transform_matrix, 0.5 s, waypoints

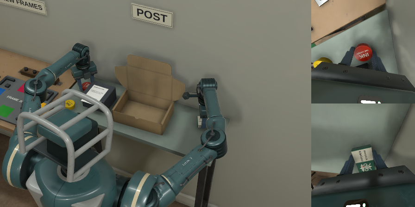R 608 -271 21, 1 1 -100, 94 34 2, 52. L 631 316 17, 0 0 -100, 76 -65 0, 50. Base. Camera -533 -489 1266, 66 26 -71, 36 -93 0
right matrix: -0.343 0.939 0.014 0.608 0.939 0.343 0.009 -0.271 0.004 0.016 -1.000 0.021; gripper: 0.052
left matrix: 0.648 0.761 -0.002 0.631 0.761 -0.648 -0.001 0.316 -0.002 -0.001 -1.000 0.017; gripper: 0.050
base: 0.000 0.000 0.000

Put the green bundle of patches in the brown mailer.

right matrix: -0.264 0.964 0.017 0.559 0.965 0.263 0.016 -0.262 0.011 0.021 -1.000 0.102; gripper: 0.048
left matrix: 0.649 0.761 -0.001 0.630 0.761 -0.649 -0.001 0.316 -0.001 0.000 -1.000 0.028; gripper: 0.046
